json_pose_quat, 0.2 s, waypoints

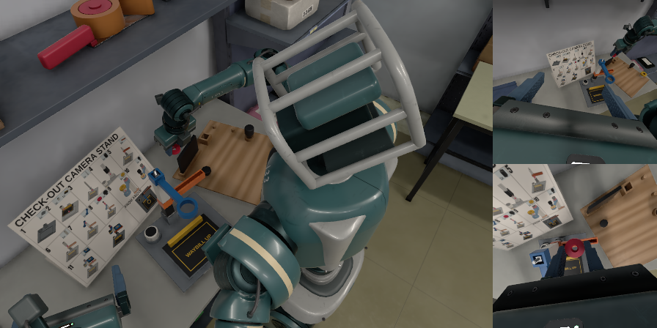R 479 22 303, 29 -1 -96, -5 -100 0, 34. L 209 432 538, 80 -33 -50, -45 -88 -14, 110. Base. Camera -97 400 1039, 39 -49 -78, -79 -62 -1
{"right": {"position": [0.479, 0.022, 0.303], "rotation": [0.003, 0.988, -0.025, 0.149], "gripper": 0.034}, "left": {"position": [0.209, 0.432, 0.538], "rotation": [0.059, 0.832, -0.238, 0.498], "gripper": 0.110}, "base": [0.000, 0.000, 0.000]}

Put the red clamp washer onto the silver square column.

{"right": {"position": [0.476, 0.070, 0.317], "rotation": [-0.012, 0.988, 0.030, 0.150], "gripper": 0.029}}
